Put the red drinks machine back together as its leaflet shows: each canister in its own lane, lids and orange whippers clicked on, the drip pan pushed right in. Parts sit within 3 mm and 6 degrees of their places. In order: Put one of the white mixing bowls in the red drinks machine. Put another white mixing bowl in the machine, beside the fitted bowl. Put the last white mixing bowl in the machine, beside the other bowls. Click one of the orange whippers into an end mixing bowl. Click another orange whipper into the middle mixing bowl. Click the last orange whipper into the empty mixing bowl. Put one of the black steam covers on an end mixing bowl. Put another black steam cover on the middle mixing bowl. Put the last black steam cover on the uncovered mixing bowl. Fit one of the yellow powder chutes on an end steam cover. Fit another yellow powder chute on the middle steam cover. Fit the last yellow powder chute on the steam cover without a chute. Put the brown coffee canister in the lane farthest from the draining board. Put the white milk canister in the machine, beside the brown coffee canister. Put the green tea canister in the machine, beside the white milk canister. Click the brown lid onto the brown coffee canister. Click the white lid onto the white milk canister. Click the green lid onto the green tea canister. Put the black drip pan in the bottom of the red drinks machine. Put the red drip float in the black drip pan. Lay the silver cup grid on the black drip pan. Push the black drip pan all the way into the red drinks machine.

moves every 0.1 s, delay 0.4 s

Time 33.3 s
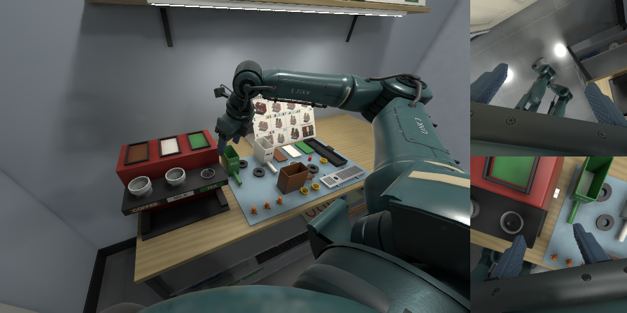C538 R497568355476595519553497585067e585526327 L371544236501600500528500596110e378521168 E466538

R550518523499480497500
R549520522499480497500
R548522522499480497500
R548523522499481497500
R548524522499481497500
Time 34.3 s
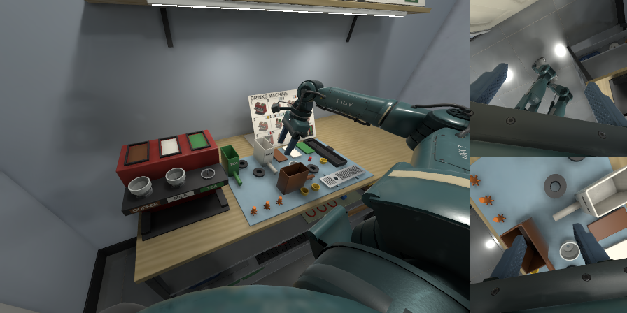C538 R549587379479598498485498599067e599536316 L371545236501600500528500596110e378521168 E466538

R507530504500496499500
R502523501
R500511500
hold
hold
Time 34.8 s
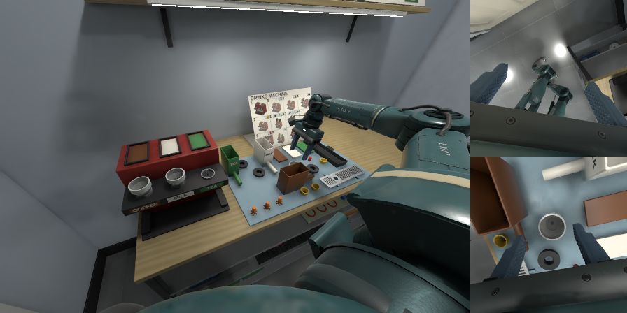C538 R566602387484598493463500593067e596537319 L371545236501600500528500596110e378521168 E466538

R499509501501501501500e499498501 Le500500501
R499519502501500502500
R499522502501500502500
R500521500
R500520500
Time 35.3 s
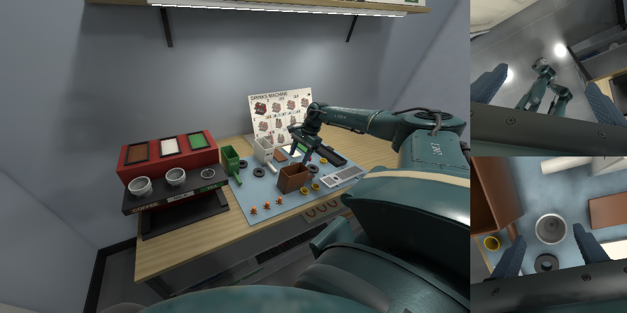C538 R566607387484598494462500593067e595538320 L371545236501600500528500596110e378521169 E466538

R500518500
R500512500
hold
hold
R500499500500500500460
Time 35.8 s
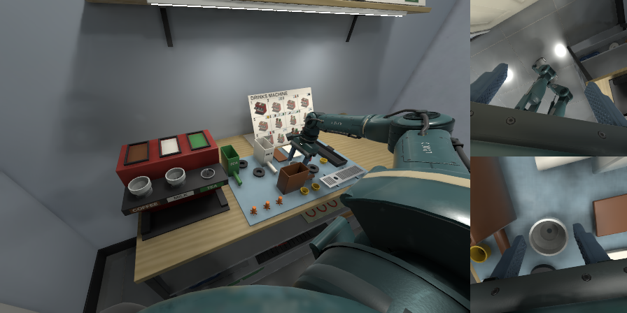C538 R565618387482598494463498593067e593539322 L371544236501600500528500596110e378521169 E466538

R500500500500500500460
R500500500500500500460
R500500500500500500460
R500498500500500500490
R500488500500500500490
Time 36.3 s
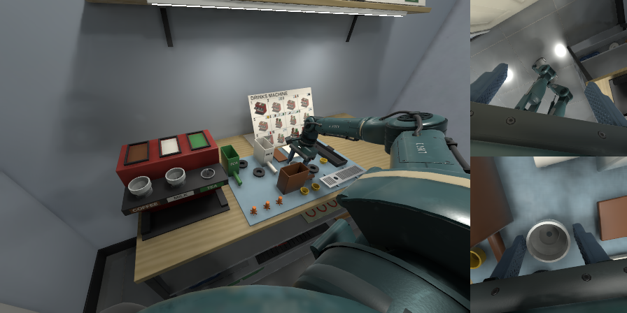C538 R565620387482598494463498593059e593540322 L371544236501600500528500596110e378521168 E466538

R500477500500500500490
R500471500
R500472500
R500482500
hold
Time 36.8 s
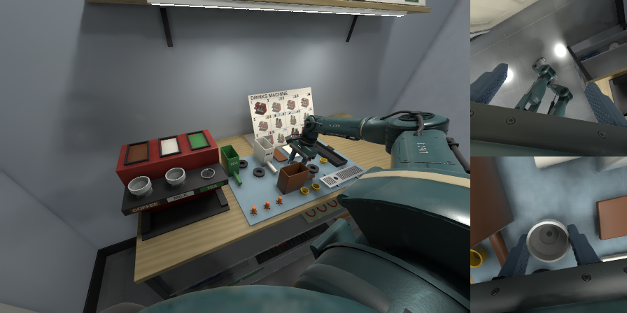C538 R565617387482598495463498593053e594539321 L371544236501600500528500596110e378521168 E466538

hold
hold
hold
R482486496500508500500
R463473491500516500500
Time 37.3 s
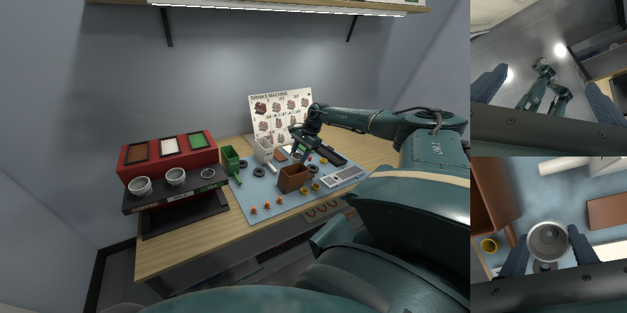C538 R565607387482598495463498593053e596537320 L371544236501600500528500596110e378521168 E466538

R455466489500520500500
R456466488500521500500
R456466489499521500500
R456467489499520500500
R456467489500520500500e490490508
R456466488500520500500e487486510
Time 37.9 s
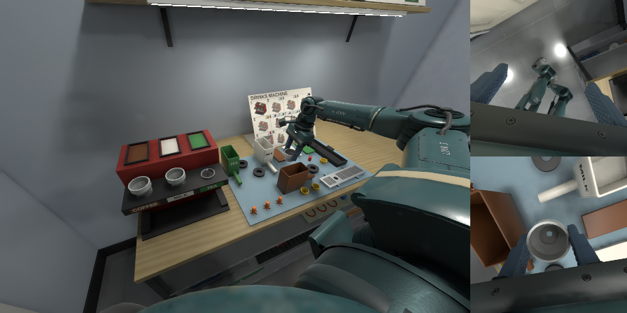C538 R551597384481598499484498599053e597536319 L371544236501600500528500596110e378521169 E466538

R457467489500520500500
R457468489499520500500
R457468488500521501500
R457469487500521500500
R457471486500520500500
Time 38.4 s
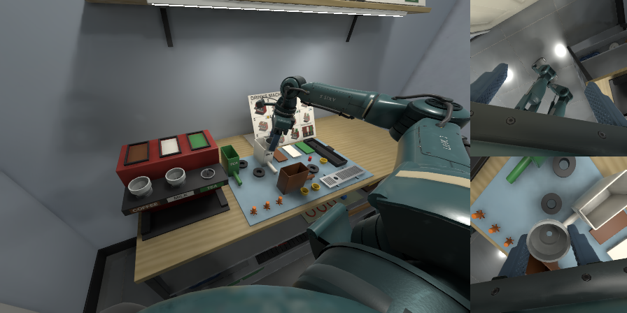C538 R528579377482598505521499598053e591530324 L371544236501600500528500596110e378521169 E466538

R458475484500520500500
R460478481500520500500
R462482479500520500500e472481508
R463489475500520501500e473482506
R464496471500521501500e473485505
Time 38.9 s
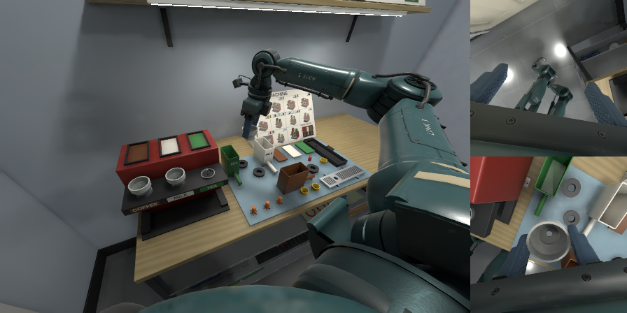C538 R505563370485598510555500583053e577522331 L371544236501600500528500596110e378521168 E466538

R467507465500520500500e474490505
R470517461499519500500e475493505
R476525464499517501500
R482529472500513501500
R490530484500507500500
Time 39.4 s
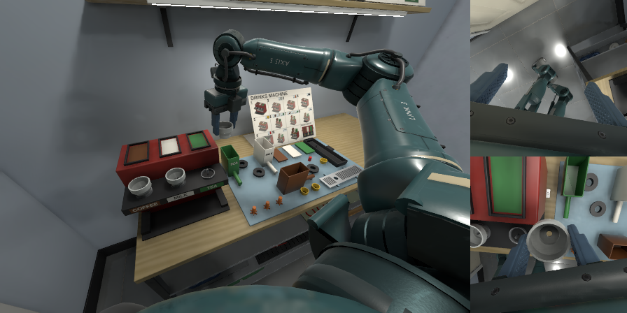C538 R485556357489598515582500558053e563514334 L371544236501600500528500596110e378521169 E466538

R496528493500503500500
R499517498
hold
hold
R500500500
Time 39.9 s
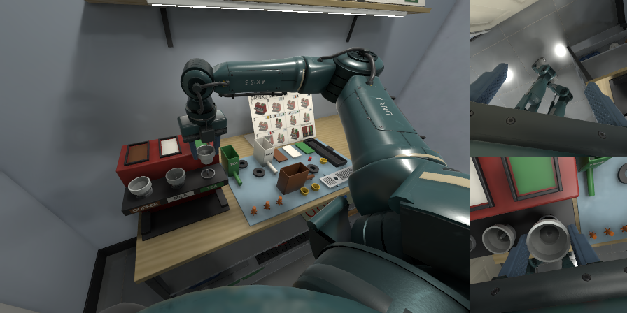C538 R476571343493598516593500538053e554516337 L371545236501600500528500596110e378521168 E466538

hold
R500503501
R500506501
R500509500
R500510500
R500511500
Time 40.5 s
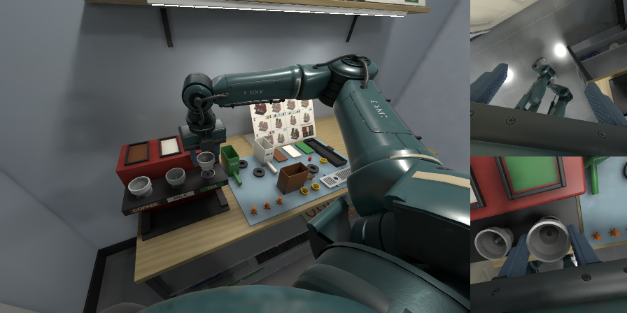C538 R475574343493598516593501537053e554517337 L371545236501600500528500596110e378521168 E466538

R500512500
R500512500
R499511500
hold
R500502500
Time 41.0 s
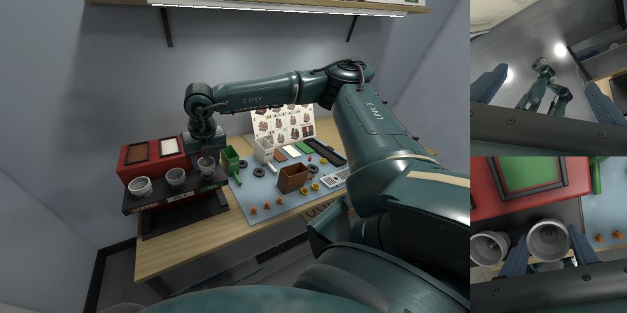C538 R475579343493598516593501537053e554519338 L371545236501600500528500596110e378521168 E466538

R500501500
hold
R500501500500500500511
hold
hold
hold
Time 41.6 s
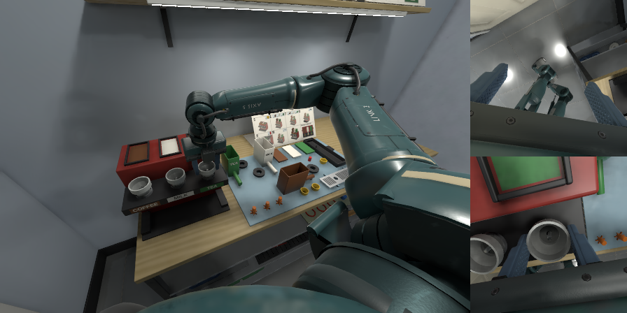C538 R475582343493598517593501537053e554520338 L371545236501600500528500596110e378521168 E466538

R500497500
R500483500
R501468500
R504463496500496500500e507483494
R509468492499491500500
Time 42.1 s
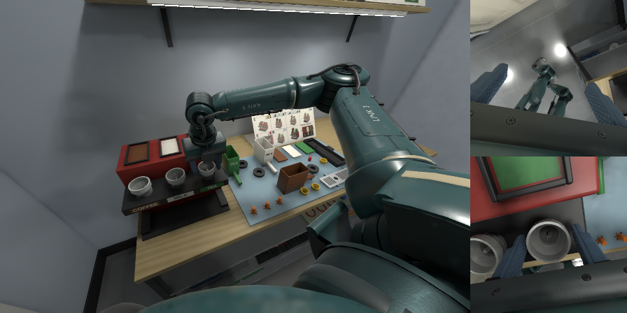C538 R475582343493598516593501537064e554520338 L371545236501600500528500596110e378521168 E466538

R515481487499486499500
R520493484499483499462
R522499483500481499500
R521500483500480500500
R521501483499480499500
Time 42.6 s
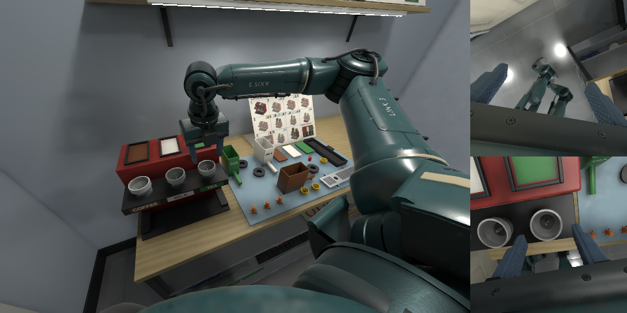C538 R479567340491598515588501548064e559514336 L371544236501600500528500596110e378521169 E466538

R521502483499481499500
R520504486499481499500
R519506488499481499500
R518509490499481499500
R517512493500481500500
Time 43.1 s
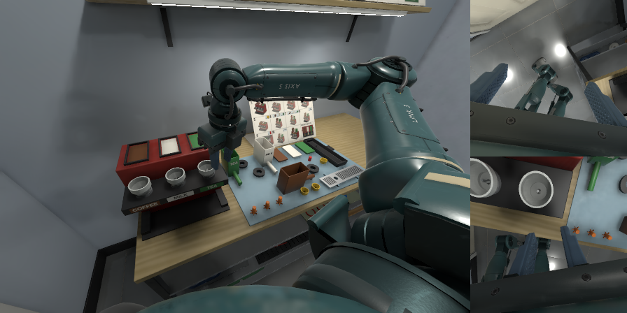C538 R490567330487599511565500576026e572518332 L371544236501600500528500596110e378521168 E466538

R516515496500480500500
R516517498499481499500e518509491
R515519500499481499500
R513521503500481499500
R513525505500480499500
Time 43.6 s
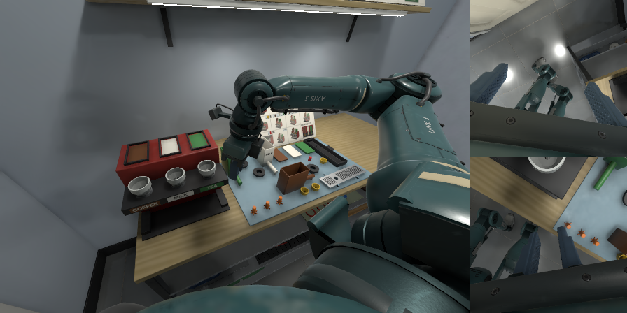C538 R500572326485599506535499594026e583524328 L371544236501600500528500596110e378521169 E466538

R512528507500480500500
R511528509499481500500
R511529510499481499500
R511530510500480499500
R511531509500481500500
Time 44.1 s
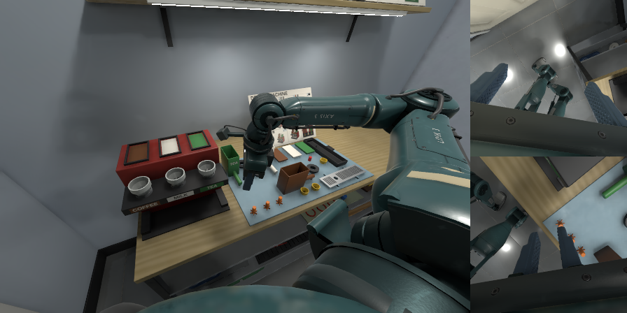C538 R507584328485599500499500600026e590530324 L371544236501600500528500596110e378521168 E466538

R509532507500485500500
R506531505500490500500
R503520502500495500500
hold
hold
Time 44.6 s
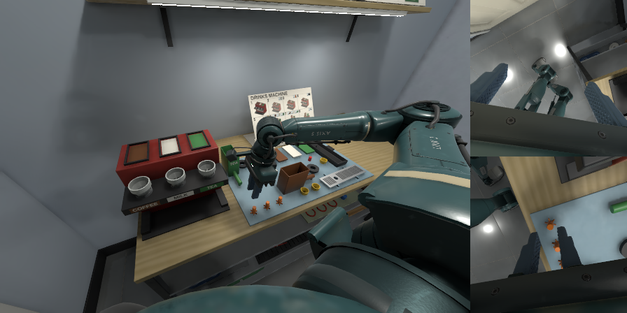C538 R512601333487599495467500594026e593535322 L371544236501600500528500596110e378521169 E466538

hold
R502511498
R503521495501499501500
R503524495e500503501
R501520498e496501503
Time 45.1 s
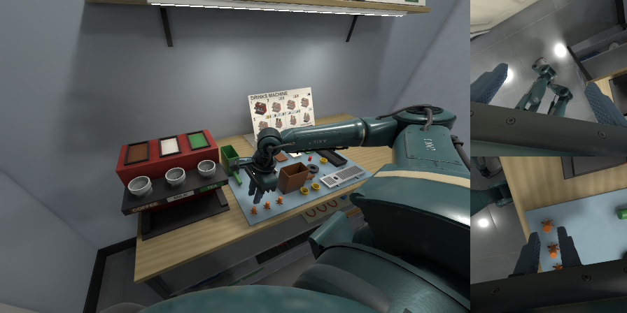C538 R513606333487599494463500593026e592536323 L371544236501600500528500596110e378521169 E466538

R500519501
R500518500
R500511500
R500503500
R500500500
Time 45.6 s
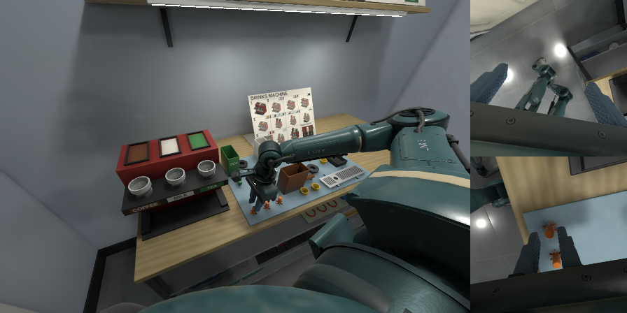C538 R514617332486599495462499592026e592538323 L371544236501600500528500596110e378521168 E466538

R500500500500500500474
hold
hold
hold
R500498500
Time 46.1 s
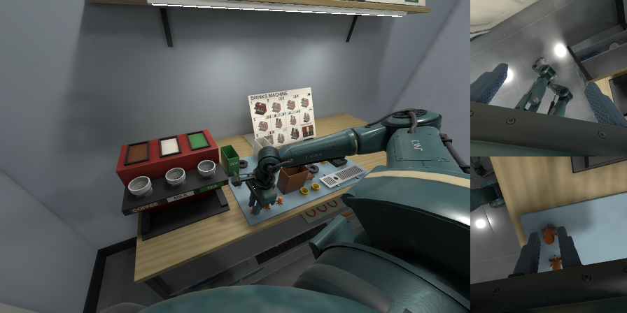C538 R514620332486599495462499593020e591539324 L371544236501600500528500596110e378521168 E466538

R500489500
R500479500
R500474500
R500475500
R500485500
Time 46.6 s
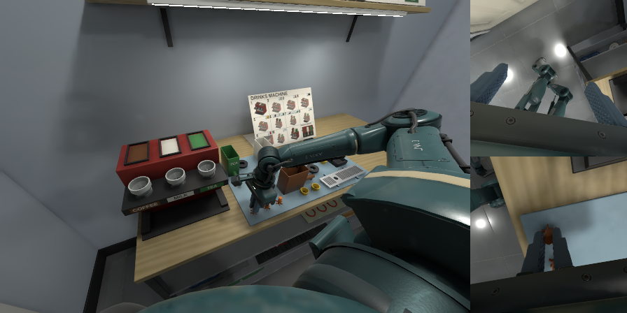C538 R514618332486599495462499593012e591538323 L371544236501600500528500596110e378521168 E466538

R500494500
hold
hold
R487487494500509500500
R473474489500517500500
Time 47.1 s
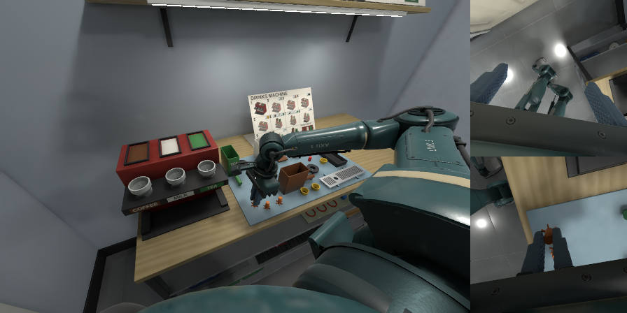C538 R514608332486599495462499593012e593537322 L371544236501600500528500596110e378521168 E466538

R466468486500520500500
R467469485500520500500e473483518
R468469485500520500500e470482518
R468468486500520500500e468483517
R467469486499520501500e466482515
R467471487500520501500e464479512
